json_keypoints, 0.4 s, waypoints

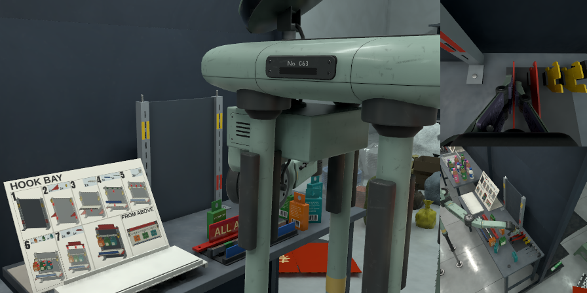R 767 -551 55, 53 0 -85, 0 -100 0, 3. Base. Camera -392 700 575, 71 -67 -19, -69 -73 0
{"arm": {"points": [703.9, -551.1, 156.6, 767.4, -540.2, 54.6, 767.4, -562.8, 54.7]}, "base": [0.0, 0.0, 0.000]}

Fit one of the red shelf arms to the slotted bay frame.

{"arm": {"points": [687.5, -535.5, 218.6, 750.8, -525.8, 116.6, 750.8, -545.8, 116.7]}, "base": [-0.1, -0.2, 0.000]}
